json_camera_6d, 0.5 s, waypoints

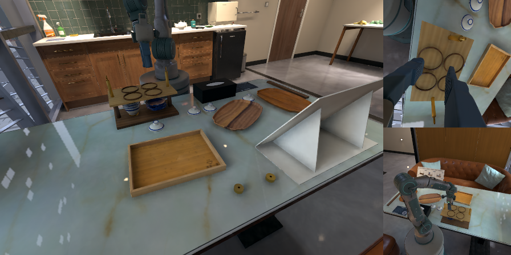R -199 -290 812, 13 93 34, 38 27 -89, 48. Base. Camera 1187, -3 -83 -56
{"arm": {"position": [-0.199, -0.290, 0.812], "rotation": [0.915, -0.248, 0.319, 0.380, 0.265, -0.886], "gripper": 0.048}, "base": [0.000, 0.000, 0.000]}

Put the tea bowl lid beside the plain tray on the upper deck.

{"arm": {"position": [-0.069, -0.328, 0.821], "rotation": [0.906, -0.264, 0.332, 0.400, 0.271, -0.876], "gripper": 0.045}, "base": [0.000, 0.000, 0.000]}
